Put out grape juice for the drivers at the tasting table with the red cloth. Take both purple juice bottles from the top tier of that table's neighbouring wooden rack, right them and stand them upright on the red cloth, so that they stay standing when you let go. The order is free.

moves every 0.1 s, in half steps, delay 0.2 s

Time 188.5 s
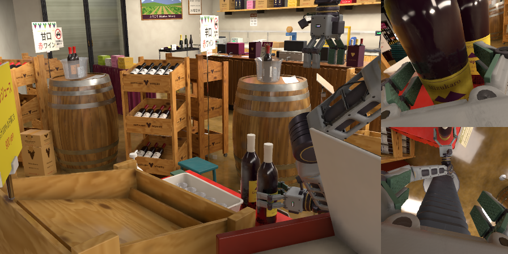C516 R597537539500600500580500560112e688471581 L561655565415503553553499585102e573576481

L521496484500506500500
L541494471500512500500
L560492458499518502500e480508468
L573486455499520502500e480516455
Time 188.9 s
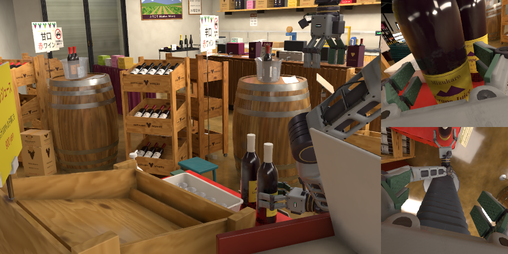C516 R597537539500600500580500560112e688471581 L565654562418504557557499582102e571575479

L572482462500520500500e484514459
L562480473502518501500e489510468
L536486486e496508480
L513496495
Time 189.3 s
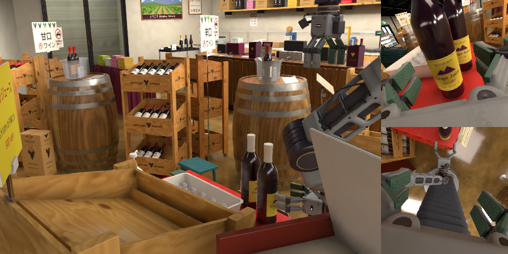C516 R597537538500600500580500560112e688471581 L580651554427504568568500573102e567578470

hold
hold
hold
hold
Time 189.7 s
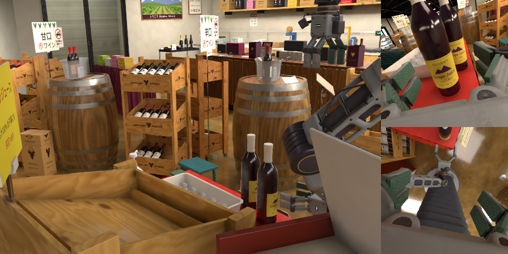C516 R597537539500600500580500560112e688471581 L581651554427503568568500573102e567578469

L501498498
L499500497
hold
hold
hold
